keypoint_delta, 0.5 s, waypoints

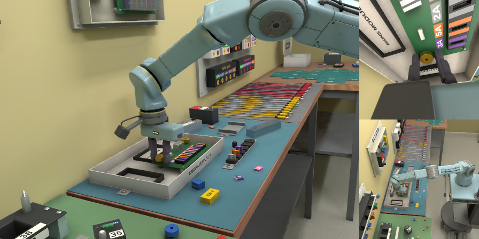R -78 311 787, 0 100 0, 82 0 -57, 30. Base. Camera 342, -2 27 96, 100 6 0

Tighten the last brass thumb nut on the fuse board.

R498500485497499450504499552 B500499500
